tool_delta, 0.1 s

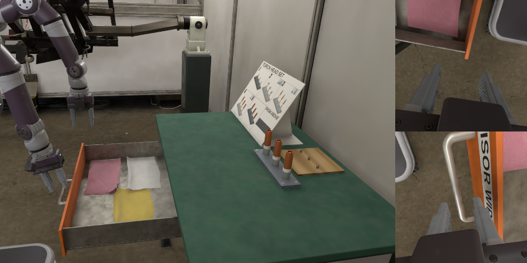R -452 639 928, 24 97 4, 95 -24 20, 35. L -449 530 1219, 0 100 0, -98 0 -21, 57. Base. Camera 1414, 2 41 91, 100 -4 0

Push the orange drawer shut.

R503497525483501500500 L490523493500500500500 B500500500
